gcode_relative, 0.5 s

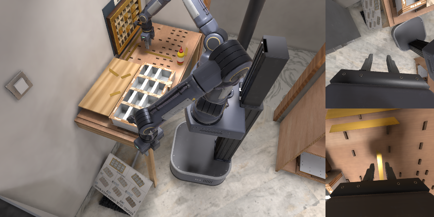R 483 -385 895, -1 0 -100, -21 -98 0, 31. L 279 424 1052, 0 -1 -100, -58 -81 1, 40. Base. Camera 151 770 1879, 12 -55 -83, -98 -19 -2

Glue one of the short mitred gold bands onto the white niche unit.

T1 G91 G1 X0.0 Y-0.3 Z-9.4 A0.2 B-0.2 C0.5 S30.7
